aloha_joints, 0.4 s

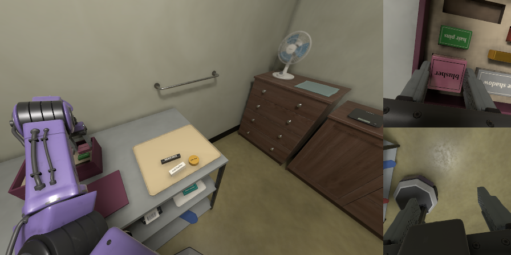R joints 153 -1 -41 78 48 -98 -10, 487 -470 303, 0 0 -100, 0 -100 0, 94. L joints 134 45 -52 55 41 -93 12, 311 728 94, -12 -17 -98, -80 60 0, 52. Torso joints 651. Base. Camera 128 34 596, 70 31 -65, 40 -92 0
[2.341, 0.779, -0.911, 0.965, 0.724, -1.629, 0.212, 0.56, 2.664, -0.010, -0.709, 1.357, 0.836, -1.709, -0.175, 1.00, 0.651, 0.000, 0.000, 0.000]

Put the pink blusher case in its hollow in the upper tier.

[2.326, 0.786, -0.900, 0.963, 0.721, -1.615, 0.206, 0.72, 2.663, -0.010, -0.709, 1.356, 0.836, -1.709, -0.174, 1.00, 0.651, 0.000, 0.000, 0.000]
